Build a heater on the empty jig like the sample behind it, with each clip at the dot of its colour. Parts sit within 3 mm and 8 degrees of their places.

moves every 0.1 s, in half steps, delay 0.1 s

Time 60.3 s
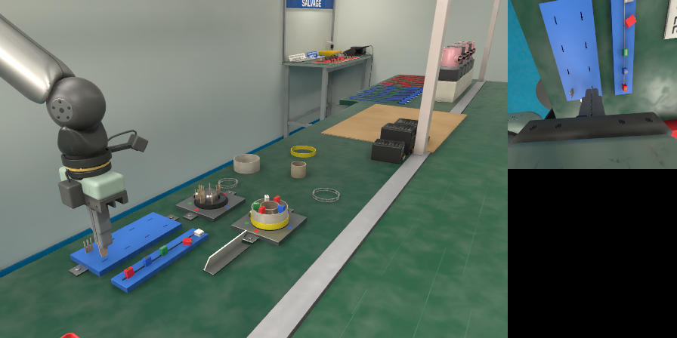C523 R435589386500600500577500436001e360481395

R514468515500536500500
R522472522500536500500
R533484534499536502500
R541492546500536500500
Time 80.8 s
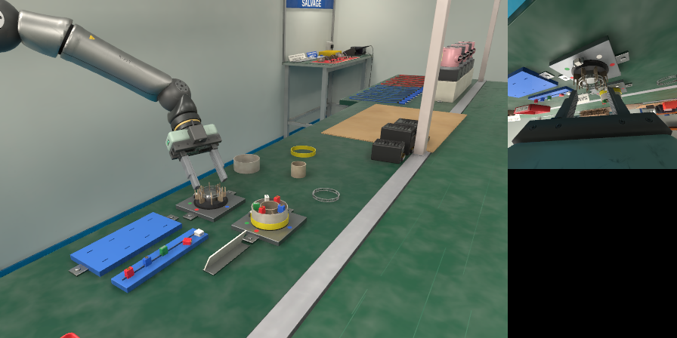C523 R475586437540571442583499555055e378504439

R545480509499470497500
R570492511499470497520
R591500512497468497500
R599500515497466497500
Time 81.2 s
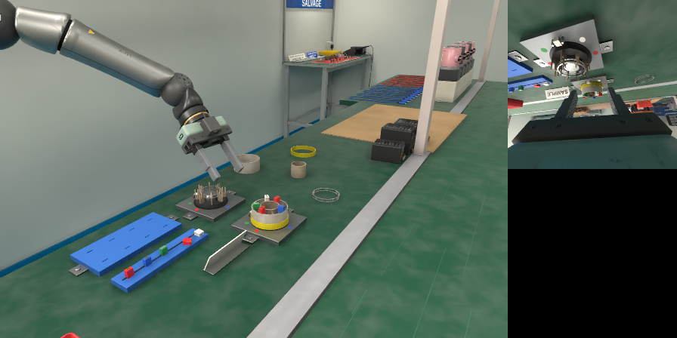C523 R487582439553569451569498572072e378503436

R603500514499464497500
R602498516499462497500
R602498518499462496500
R602500518498464495500
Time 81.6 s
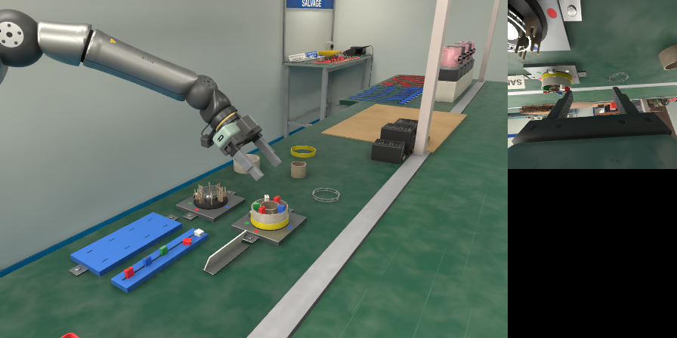C523 R509581442566568466547499588075e389511433

R602500518498464495500
R602502518499462496500
R592510515499464497500
R578522514499468497500
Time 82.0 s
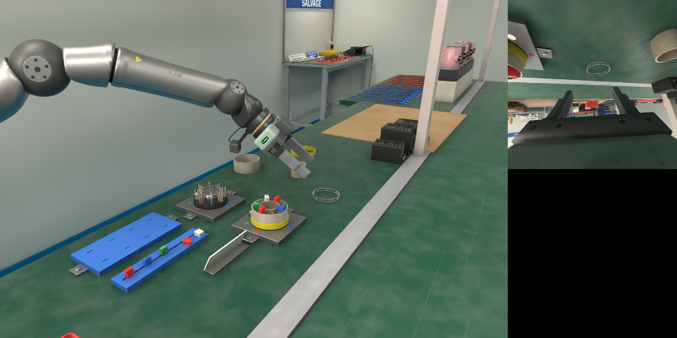C523 R531582446574565484521500598075e403523425

R552542509499480496500
R527556503501492498500
R511550504
R504536501
